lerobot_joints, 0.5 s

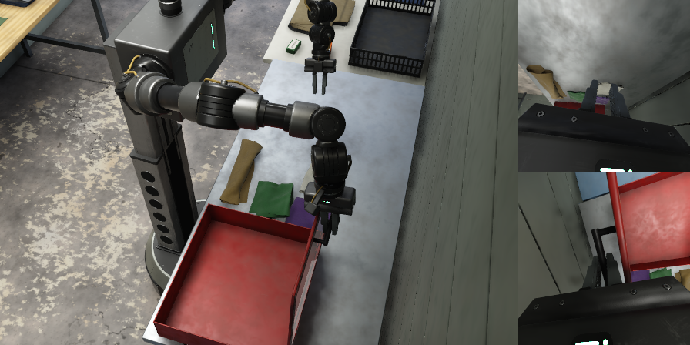R joints 121 24 -139 54 -75 31 22, 672 -439 457, 14 -17 -98, -99 -6 -13, 12. L joints 86 69 -119 115 -34 2 43, 425 335 170, 16 -49 -86, 99 10 12, 22. Torso joints 939. Base. Camera 798 -1168 1545, -25 59 -77, 93 36 -3
{"right_j1.pos": 120.9, "right_j2.pos": 23.7, "right_j3.pos": -139.0, "right_j4.pos": 53.6, "right_j5.pos": -75.0, "right_j6.pos": 30.9, "right_j7.pos": 21.5, "right_grip.pos": 11, "left_j1.pos": 85.5, "left_j2.pos": 69.4, "left_j3.pos": -118.9, "left_j4.pos": 114.5, "left_j5.pos": -33.8, "left_j6.pos": 2.1, "left_j7.pos": 42.7, "left_grip.pos": 20, "t1.pos": 939.0, "forward.pos": 0.0, "left.pos": 0.0, "turn_left.pos": 0.0}

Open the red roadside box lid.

{"right_j1.pos": 117.6, "right_j2.pos": 19.5, "right_j3.pos": -142.5, "right_j4.pos": 44.1, "right_j5.pos": -74.0, "right_j6.pos": 36.1, "right_j7.pos": 17.9, "right_grip.pos": 8, "left_j1.pos": 85.5, "left_j2.pos": 69.4, "left_j3.pos": -118.9, "left_j4.pos": 114.5, "left_j5.pos": -33.7, "left_j6.pos": 2.2, "left_j7.pos": 42.7, "left_grip.pos": 20, "t1.pos": 939.1, "forward.pos": 0.0, "left.pos": 0.0, "turn_left.pos": 0.0}
